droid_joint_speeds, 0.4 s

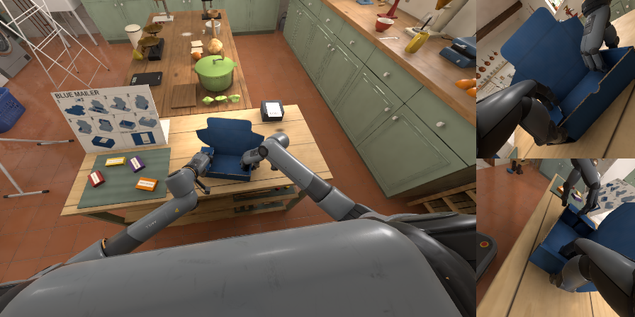R joints 8 28 -31 101 49 -68 -43, 465 -125 800, -3 -9 -100, 28 95 -10, 11, tips 16 42 122, 26 71 124, 6 68 123, -14 68 120. L joints 3 42 -53 112 -16 -42 51, 472 84 855, 26 -3 -96, -87 43 -25, 47, tips 16 -15 124, 26 -78 124, 6 -78 124, -15 -79 121. Torso joints 753. Head -8 59. Camera 115 -11 1493, 51 -7 -85, -14 -99 0

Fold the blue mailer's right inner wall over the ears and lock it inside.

[0.02, -0.02, -0.01, -0.01, -0.02, -0.01, 0.02, 0.89, -0.001, 0.005, 0.001, 0.000, 0.002, 0.001, 0.000, 0.000, 0.000, 0.001, -0.005, 0.000, 0.00, 0.01, 0.00, 0.00, 0.00, 0.01, 0.00, 0.55, 0.000, 0.000, 0.000, 0.000, 0.000, 0.000, 0.000, 0.000, 0.000, 0.000, 0.000, 0.000, 0.000, 0.00, 0.00]
